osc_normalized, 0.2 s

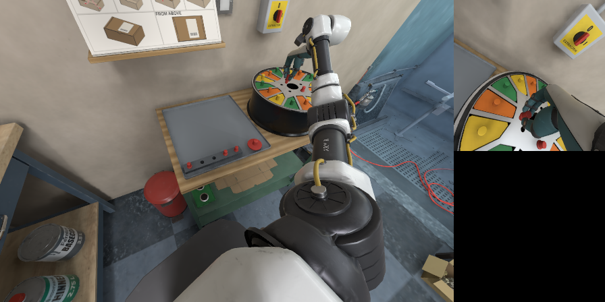R 439 -734 1040, 0 1 -100, 93 -38 0, 8, tips 15 34 124, 24 57 125, 7 57 125, -10 43 56, -22 41 51. Base. Head -40 49. Camera 93 -56 1371, 44 -42 -80, -63 -77 5

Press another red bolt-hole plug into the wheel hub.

[-0.081, -0.140, -0.094, 0.000, 0.000, 0.000, 1.00, 0.000, 0.000, 0.000, 0.000, 0.000, 0.000, 0.000, 0.000, 0.000, 0.000, 0.000, 0.000, 0.000, 0.000, 0.000, 0.000, 0.000, 0.000, 0.000, 0.000]
